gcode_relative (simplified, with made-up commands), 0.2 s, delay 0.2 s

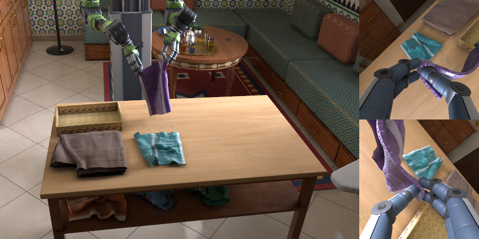R 481 -46 248, 76 23 -61, 60 -62 51, 0, tips 0 -7 147, 12 7 148, -12 7 148. L 524 82 321, 70 -31 -64, -67 -61 -43, 0, tips 0 9 146, 12 -5 148, -12 -6 147. Base. Camera 2193 -341 1036, -82 25 -52, 26 97 5

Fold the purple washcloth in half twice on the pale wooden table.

T1 G91 G1 X4.6 Y-2.9 Z5.1 A-2.9 B0.1 C2.1 S0.6
T2 G91 G1 X3.1 Y1.5 Z-0.8 A5.0 B-2.0 C-4.8 S0.0
